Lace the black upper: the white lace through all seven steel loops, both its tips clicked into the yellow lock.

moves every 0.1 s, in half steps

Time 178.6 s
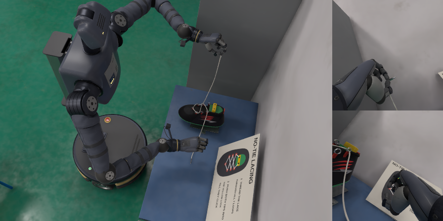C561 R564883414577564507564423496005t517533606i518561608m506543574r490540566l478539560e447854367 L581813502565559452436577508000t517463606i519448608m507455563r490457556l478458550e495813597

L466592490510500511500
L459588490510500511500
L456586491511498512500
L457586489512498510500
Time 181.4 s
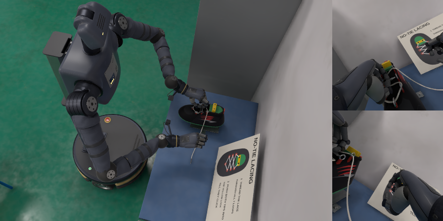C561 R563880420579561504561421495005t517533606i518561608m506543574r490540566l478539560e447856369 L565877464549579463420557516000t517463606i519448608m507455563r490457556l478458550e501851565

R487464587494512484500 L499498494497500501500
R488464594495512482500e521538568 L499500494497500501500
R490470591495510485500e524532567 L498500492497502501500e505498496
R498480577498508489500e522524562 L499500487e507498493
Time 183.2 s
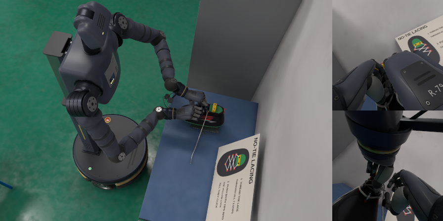C561 R562875453586550494550414493005t517533606i518561608m506543574r490540566l478539560e455868396 L564877460548579461419557516000t517463606i519448608m507455563r490457556l478458550e502852561

R511506505
R509504501
hold
hold
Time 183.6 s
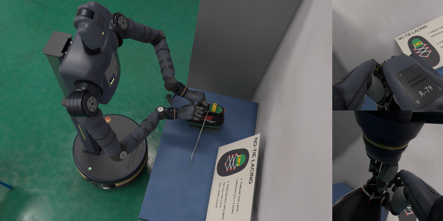C561 R564876454586550494550414493005t517533606i518561608m506543574r490540566l478539560e457868397 L564877460548579461419557516000t517463606i519448608m507455563r490457556l478458550e502852561

Rt500504500i500495500
Rt501505500
Ri501494500
Rt500502500i501494499
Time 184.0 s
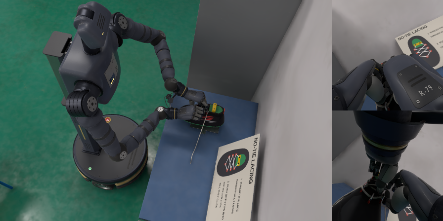C561 R564876454586550494550414493000t518537606i519556608m506543574r490540566l478539560e456868397 L564877460548579461419557516000t517463606i519448608m507455563r490457556l478458550e502852561

Rt500501500i501494499
Rt500501500
Rt500498500i500499500
Rt500501498i500498498m500500499r500500499l501501499
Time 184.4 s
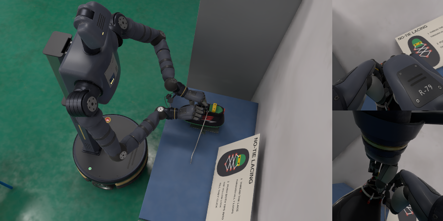C561 R564876454586550494550414493000t518537606i519553608m506543574r490540566l478539560e457868397 L564877460548579461419557516000t517463606i519448608m507455563r490457556l478458550e502852561

Rt501503497i501496497m500500497r500500497l501500497
Ri501495497
Rt500503499m500500497r500500497l501500497
Rm500500497r500500497l501500497
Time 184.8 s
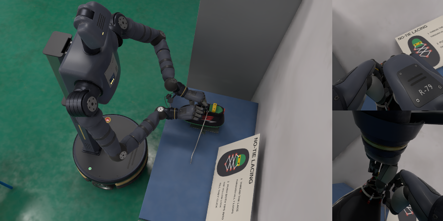C561 R564876454586550494550414493000t518538605i519551607m506543571r490540563l479539556e457868397 L564877460548579461419557516000t517463606i519448608m507455563r490457556l478458550e502852561

Rm500500497
Rt500504499i501495498m500500497r500500497l500500498
Rm500500497r500500497l500501498
hold
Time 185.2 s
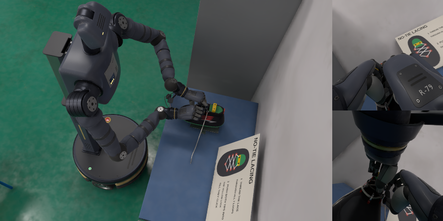C561 R564876454586550494550414493000t518538606i520551608m506543567r490540559l479540553e456868397 L564877460548579462419557516000t517463606i519448608m507455563r490457556l478458550e502852561

Rm500500497r500501498l500501498
Rt501507496i501493495r500501498 Li501505497r500501501l500500501
Ri501492495m500501498l500501499 Lt500498499i500499498m500502503r500502503
Rt500508496m500501498r500501499l500501499 Lt500502500i499493499m499500506r500501505l501502504
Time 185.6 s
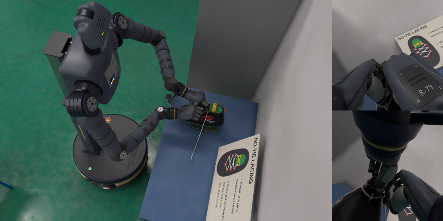C561 R564876454586550494550414493000t518538606i520551608m506544564r490541557l479541552e456868397 L564877460548579461420557516000t517463606i519447608m507456565r490458557l478458551e502852561

Lt500504500i499491499m500501507r500502506l501502505
Rt500508496m500501499r499501499l500501499 L500500500t501504500m500500505r500501504
Ri500491495r499501499 Lt501503500m500500502
Lt500501500m500500502r500500502l500500502
